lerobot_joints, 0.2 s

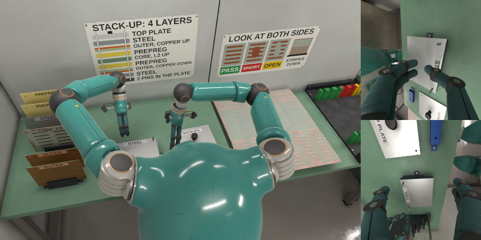R joints 87 31 -63 112 85 -89 -88, 342 50 185, -1 18 -98, -100 -8 0, 126, tips 0 -75 146, 12 74 147, -12 74 147. L joints 96 59 -99 82 -55 93 41, 405 249 141, -56 -4 -83, 82 9 -56, 13, tips 0 16 145, 12 -14 147, -12 -14 147. Torso joints 478. Base. Camera -394 135 1115, 65 -11 -75, -13 -99 3
{"right_j1.pos": 87.4, "right_j2.pos": 31.4, "right_j3.pos": -63.4, "right_j4.pos": 112.3, "right_j5.pos": 84.9, "right_j6.pos": -88.6, "right_j7.pos": -87.9, "right_grip.pos": 100, "right_thumb_x.pos": 0.0, "right_thumb_y.pos": -74.9, "right_thumb_z.pos": 145.6, "right_index_x.pos": 11.5, "right_index_y.pos": 73.7, "right_index_z.pos": 146.7, "right_middle_x.pos": -11.5, "right_middle_y.pos": 73.7, "right_middle_z.pos": 146.7, "left_j1.pos": 96.0, "left_j2.pos": 58.6, "left_j3.pos": -99.3, "left_j4.pos": 81.6, "left_j5.pos": -54.6, "left_j6.pos": 93.0, "left_j7.pos": 41.0, "left_grip.pos": 10, "left_thumb_x.pos": 0.0, "left_thumb_y.pos": 15.9, "left_thumb_z.pos": 145.2, "left_index_x.pos": 11.5, "left_index_y.pos": -14.4, "left_index_z.pos": 146.8, "left_middle_x.pos": -11.5, "left_middle_y.pos": -13.9, "left_middle_z.pos": 146.6, "t1.pos": 477.5, "forward.pos": 0.0, "left.pos": 0.0, "turn_left.pos": 0.0}

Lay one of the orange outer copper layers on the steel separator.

{"right_j1.pos": 87.3, "right_j2.pos": 31.4, "right_j3.pos": -63.6, "right_j4.pos": 112.2, "right_j5.pos": 84.9, "right_j6.pos": -88.6, "right_j7.pos": -88.0, "right_grip.pos": 100, "right_thumb_x.pos": 0.0, "right_thumb_y.pos": -74.9, "right_thumb_z.pos": 145.6, "right_index_x.pos": 11.5, "right_index_y.pos": 73.6, "right_index_z.pos": 146.8, "right_middle_x.pos": -11.5, "right_middle_y.pos": 73.6, "right_middle_z.pos": 146.8, "left_j1.pos": 99.0, "left_j2.pos": 73.1, "left_j3.pos": -99.1, "left_j4.pos": 99.5, "left_j5.pos": -59.2, "left_j6.pos": 88.7, "left_j7.pos": 44.0, "left_grip.pos": 11, "left_thumb_x.pos": 0.0, "left_thumb_y.pos": 15.9, "left_thumb_z.pos": 145.2, "left_index_x.pos": 11.5, "left_index_y.pos": -14.3, "left_index_z.pos": 146.9, "left_middle_x.pos": -11.5, "left_middle_y.pos": -14.2, "left_middle_z.pos": 146.8, "t1.pos": 478.3, "forward.pos": 0.0, "left.pos": 0.0, "turn_left.pos": 0.0}
